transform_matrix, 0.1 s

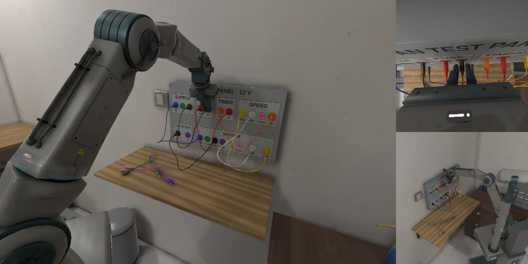R 615 406 310, 38 33 -86, 63 -78 -1, 16. Base. Camera 212 -313 487, 42 84 -34, 90 -44 2
matrix: 0.674 0.631 0.384 0.615 0.539 -0.776 0.328 0.406 0.504 -0.014 -0.863 0.310; gripper: 0.016
base: 0.000 0.000 0.000

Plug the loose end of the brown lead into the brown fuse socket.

matrix: 0.677 0.631 0.380 0.615 0.539 -0.776 0.328 0.406 0.501 -0.017 -0.865 0.310; gripper: 0.031
